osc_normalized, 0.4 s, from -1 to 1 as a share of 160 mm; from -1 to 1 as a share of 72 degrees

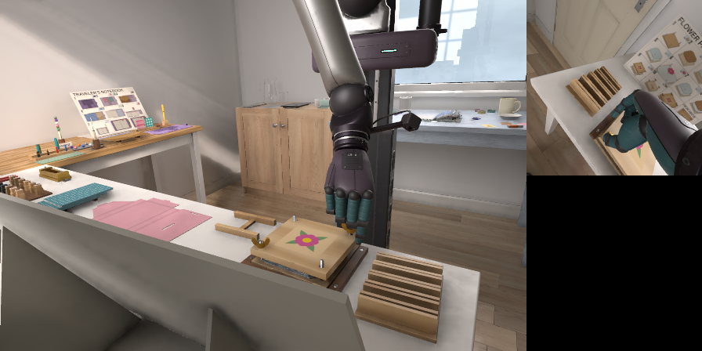R 462 95 57, -1 0 -100, 97 25 -1, 21, tips 14 20 125, 15 69 126, 7 44 74, -10 41 66, -22 39 60. Base. Camera 974 199 331, -83 -46 -31, -46 88 -6

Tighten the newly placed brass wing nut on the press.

[0.122, -0.110, 0.000, 0.000, 0.000, 0.000, 0.69, 0.000, 0.018, -0.002, 0.000, 0.000, 0.000, 0.000, 0.000, 0.000, 0.000, 0.000, 0.000, 0.000, 0.000, 0.000, -0.001, 0.001, 0.001]
